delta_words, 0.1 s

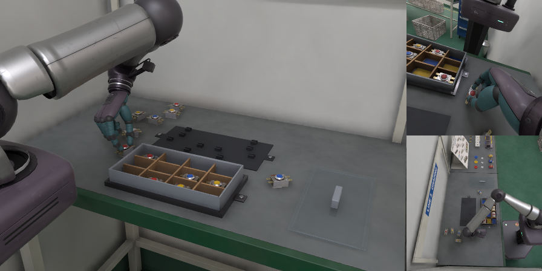R -201 472 933, 29 94 -19, -55 0 -84, 9, tips 16 30 123, 16 65 125, 6 43 66, -10 41 59, -22 41 54. Camera 501, 0 43 90, 100 0 0

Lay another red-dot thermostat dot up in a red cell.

R right 1 up 19 near 1 tipaway 0 close 9t500508498i501489497m500500498r499501498l500501499
